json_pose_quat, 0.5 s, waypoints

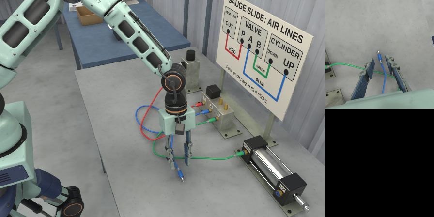R 516 -149 69, -1 -23 -97, -100 5 0, 40. Base. Camera 255 -661 760, 29 71 -64, 93 -37 0
{"arm": {"position": [0.516, -0.149, 0.069], "rotation": [0.084, 0.685, -0.719, 0.080], "gripper": 0.040}, "base": [0.000, 0.000, 0.000]}

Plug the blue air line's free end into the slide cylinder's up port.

{"arm": {"position": [0.517, -0.153, 0.069], "rotation": [0.098, 0.681, -0.720, 0.091]}}
